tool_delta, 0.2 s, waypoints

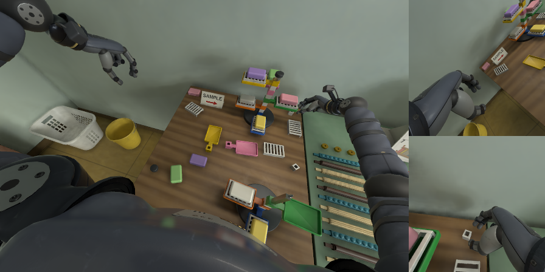R 500 522 502, -42 87 25, 51 0 86, 33, tips 15 23 124, 24 71 126, 6 71 125, -10 40 66, -21 39 60. L -264 278 415, 0 100 0, -54 0 -84, 37, tips 15 -21 124, 24 -73 126, 6 -73 126, -10 -40 66, -22 -39 59. Base. Head 18 57. Camera 1377, 0 84 54, 100 0 0

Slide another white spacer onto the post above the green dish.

R500500504500500500501t500500500i500500500m500500500r500500500l501500500 L500500500500500500499t500500500r500500500l500500500 B500500500
